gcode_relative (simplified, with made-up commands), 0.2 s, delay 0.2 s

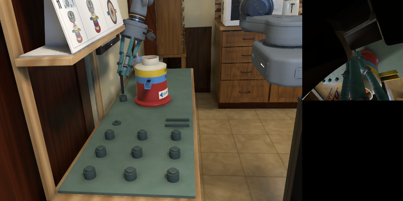R 634 -111 131, 28 26 -92, 28 -94 -18, 23. Camera 374 932 434, 14 -92 -38, -99 -12 -6

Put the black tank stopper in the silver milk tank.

G91 G1 X-7.6 Y-44.3 Z12.2 A0.3 B0.2 C-2.0 S14.7
